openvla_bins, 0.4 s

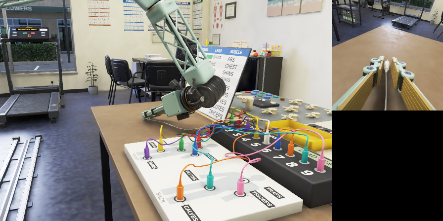R -71 18 1163, -63 24 74, 72 -18 67, 21. Base. Camera 1117, 0 -97 -25

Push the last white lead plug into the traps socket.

128 129 128 128 128 128 30 128 128 128
